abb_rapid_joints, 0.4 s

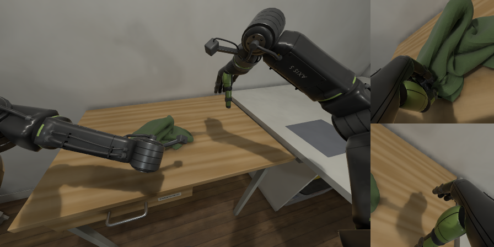R joints 103 42 -67 98 -107 98 -129, 524 -191 999, 0 0 -100, 100 0 0, 96, tips 15 -12 123, 21 106 124, 4 106 125, -13 107 122, -28 104 102. L joints 107 24 -109 127 55 -100 125, 444 98 809, 20 9 -97, -90 -39 -22, 0, tips 17 -47 120, 20 -63 125, 4 -60 124, -13 -57 121, -28 -59 110. Torso joints 228. Base. Head -6 38. Camera 108 -10 1210, 79 -8 -61, -11 -99 0
T_ROB_R: MoveAbsJ [102.7,42.2,-67.1,97.6,-106.9,98.1,-129.3], vmax, fine, tool0;
T_ROB_R: g_MoveTo 96.0;
T_ROB_R: Set_thumb [14.9,-12.0,123.1];
T_ROB_R: Set_index [21.1,105.6,124.2];
T_ROB_R: Set_middle [3.9,106.3,125.3];
T_ROB_R: Set_ring [-12.6,106.7,121.6];
T_ROB_R: Set_little [-28.2,104.3,102.2];
T_ROB_L: MoveAbsJ [107.5,24.2,-109.4,126.6,54.9,-100.3,125.3], vmax, fine, tool0;
T_ROB_L: g_MoveTo 0.0;
T_ROB_L: Set_thumb [16.7,-47.1,119.7];
T_ROB_L: Set_index [20.1,-62.7,125.0];
T_ROB_L: Set_middle [4.1,-59.7,123.9];
T_ROB_L: Set_ring [-12.5,-57.3,121.4];
T_ROB_L: Set_little [-27.7,-58.9,109.6];
Set_torso [228.0];
Set_base [0.0,0.0,0.0];
Set_head [-6.1,37.6];

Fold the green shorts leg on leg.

T_ROB_R: MoveAbsJ [102.6,42.2,-67.1,97.8,-106.9,98.0,-129.2], vmax, fine, tool0;
T_ROB_L: MoveAbsJ [111.6,28.7,-107.5,128.1,57.9,-96.4,118.8], vmax, fine, tool0;
T_ROB_L: Set_thumb [18.7,-64.1,111.7];
T_ROB_L: Set_index [20.1,-45.6,118.9];
T_ROB_L: Set_middle [4.4,-54.1,121.8];
T_ROB_L: Set_ring [-12.5,-56.8,121.4];
T_ROB_L: Set_little [-27.6,-58.4,109.6];
Set_torso [228.9];
